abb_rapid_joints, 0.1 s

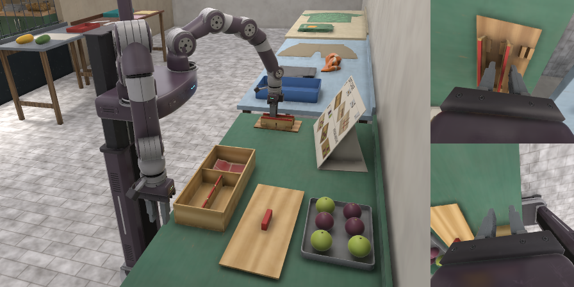R joints 56 42 26 98 1 13 -148, 267 -493 139, 1 -1 -100, -100 -1 -1, 30. L joints 44 63 32 56 0 30 -45, 391 505 52, -1 -1 -100, 3 100 -1, 31. Torso joints 848. Base. Camera 729 -1246 809, -31 83 -46, 94 33 -4
T_ROB_R: MoveAbsJ [56.0,42.0,25.9,98.2,1.0,13.2,-147.6], vmax, fine, tool0;
T_ROB_R: g_MoveTo 29.9;
T_ROB_L: MoveAbsJ [43.7,62.8,32.2,55.6,0.0,30.0,-45.3], vmax, fine, tool0;
T_ROB_L: g_MoveTo 30.7;
Set_torso [848.1];
Set_base [0.0,0.0,0.0];

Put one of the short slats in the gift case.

T_ROB_L: MoveAbsJ [43.7,63.4,32.3,55.3,0.1,29.3,-45.3], vmax, fine, tool0;
